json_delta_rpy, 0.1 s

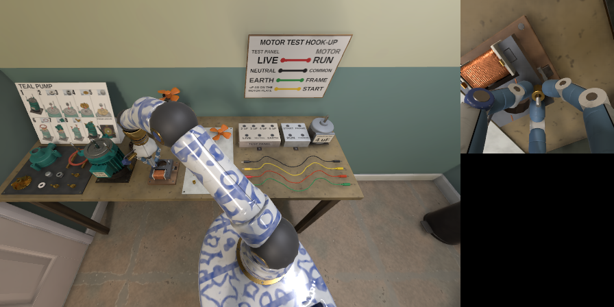R 559 282 872, 0 2 -100, 99 16 1, 13, tips 0 -14 146, 13 7 146, -12 7 145. Camera 9 125 1549, 56 -21 -80, -36 -93 0

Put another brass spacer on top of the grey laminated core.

{"arm": {"grip": 0.11, "thumb": {"thumb_x": 0.0, "thumb_y": -1.9, "thumb_z": 0.0}, "index": {"index_x": 1.0, "index_y": 0.5, "index_z": 0.1}}}
